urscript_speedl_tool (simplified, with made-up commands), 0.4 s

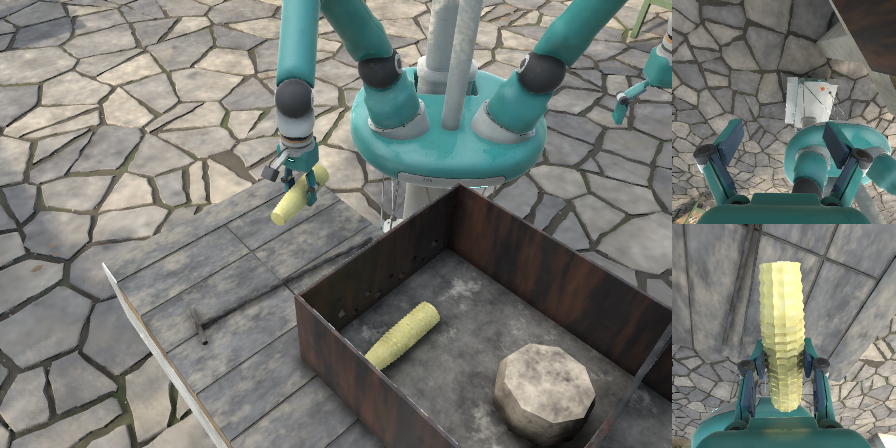R -83 744 846, 0 100 0, -87 0 49, 41. L 560 543 808, 0 100 0, -100 0 8, 96. Camera 864, -1 70 71, 100 1 0

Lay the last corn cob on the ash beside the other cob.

right: speedl(in_tool([-0.051, -0.184, -0.134, 0.00, 0.00, -0.39]), a=5)
right: rq_move(152)
left: speedl(in_tool([0.000, 0.000, 0.000, 0.00, 0.00, 0.00]), a=5)
left: rq_move(0)
